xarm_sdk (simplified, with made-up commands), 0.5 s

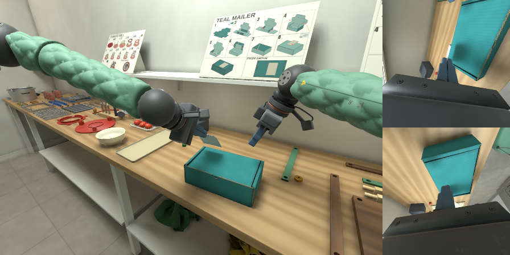R 875 -276 970, 1 42 -91, -100 2 0, 0. L 816 -124 993, 77 -20 -60, -61 2 -79, 0. Base. Camera 354 -344 1229, 80 46 -39, 48 -88 -3
right.set_servo_cartesian([874.8, -275.6, 969.8, -179.9, 24.9, -91.2])
right.set_gripper_position(0)
left.set_servo_cartesian([816.4, -123.7, 993.0, -127.4, -6.3, -99.6])
left.set_gripper_position(1)
base.move(0.0, 0.0, 0.0)

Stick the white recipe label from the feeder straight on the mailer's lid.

right.set_servo_cartesian([874.0, -275.2, 971.0, -179.8, 24.8, -91.1])
left.set_servo_cartesian([827.2, -210.2, 976.9, -127.4, -6.3, -99.7])
base.move(0.0, 0.1, 0.0)
